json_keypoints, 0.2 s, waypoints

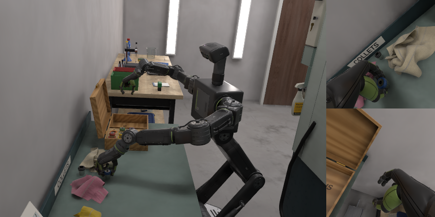R 427 -469 188, 1 1 -100, 90 -43 0, 46, tips 15 16 124, 23 77 126, 6 77 125, -10 41 66, -22 39 59. L 654 232 31, 1 1 -100, -97 26 -1, 24, tips 15 -23 125, 24 -62 126, 6 -61 125, -10 -40 60, -21 -40 54. Base. Camera 797 1400 792, -30 -89 -35, -95 30 7
{"right": {"points": [426.1, -469.6, 307.7, 397.1, -454.9, 187.7, 456.4, -482.8, 187.8], "thumb": [15.3, 16.4, 124.1], "index": [23.3, 76.8, 125.7], "middle": [6.1, 77.2, 125.4], "ring": [-9.7, 40.6, 65.6], "little": [-21.5, 39.0, 59.4]}, "left": {"points": [652.7, 230.9, 151.1, 632.4, 237.3, 30.9, 674.9, 225.9, 31.2], "thumb": [14.6, -22.8, 124.5], "index": [24.0, -62.1, 125.5], "middle": [6.0, -61.3, 125.4], "ring": [-9.5, -40.3, 60.1], "little": [-20.6, -39.8, 54.2]}, "base": [0.0, 0.0, 0.000]}

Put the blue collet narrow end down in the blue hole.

{"right": {"points": [426.0, -469.6, 307.7, 397.0, -454.8, 187.6, 456.5, -482.8, 187.8], "thumb": [15.3, 16.2, 124.1], "index": [23.3, 76.9, 125.7], "little": [-21.1, 39.5, 59.0]}, "left": {"points": [652.6, 230.9, 156.0, 639.6, 235.3, 35.9, 667.6, 227.9, 36.1], "thumb": [15.8, -35.3, 122.3], "index": [23.0, -54.1, 123.5], "middle": [6.0, -55.2, 122.3], "ring": [-9.6, -40.3, 57.7], "little": [-20.6, -39.6, 52.6]}}
